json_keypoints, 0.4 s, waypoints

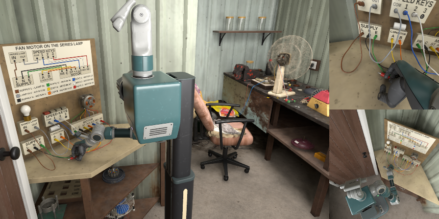R 339 -425 806, 41 17 -90, 42 -91 2, 9, tips 17 30 106, 18 64 108, 6 44 74, -10 40 66, -21 39 59. Base. Camera 248 788 1520, -31 -88 -35, -94 34 0
{"arm": {"points": [290.2, -445.6, 913.6, 333.3, -411.7, 805.9, 345.3, -438.0, 806.3], "thumb": [17.2, 29.8, 106.4], "index": [17.6, 63.7, 108.0], "middle": [6.3, 43.6, 74.4], "ring": [-9.8, 40.4, 65.6], "little": [-21.1, 38.8, 59.4]}, "base": [0.0, 0.0, 0.000]}

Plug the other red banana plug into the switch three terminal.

{"arm": {"points": [288.3, -441.3, 908.3, 329.8, -405.1, 800.5, 342.9, -433.8, 800.5], "thumb": [17.1, 29.8, 106.3], "index": [15.7, 69.6, 111.6], "middle": [6.3, 43.7, 74.6], "ring": [-9.8, 40.3, 65.9], "little": [-20.8, 39.6, 58.7]}, "base": [0.1, -0.1, 0.000]}
